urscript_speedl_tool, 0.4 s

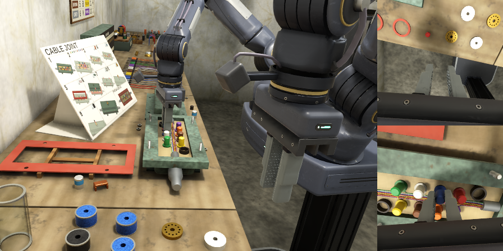R -33 346 832, 0 100 0, -32 0 95, 15. L 133 211 336, 1 100 0, -24 0 97, 23. Base. Camera 427, 4 38 92, 100 -9 0

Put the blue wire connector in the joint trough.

speedl(in_tool([-0.001, 0.000, 0.033, 0.00, 0.00, 0.00]), a=5) # right
rq_move(238) # right
speedl(in_tool([-0.001, 0.000, 0.000, 0.00, 0.00, 0.00]), a=5) # left
rq_move(202) # left
set_base([0.000, 0.000, 0.000])
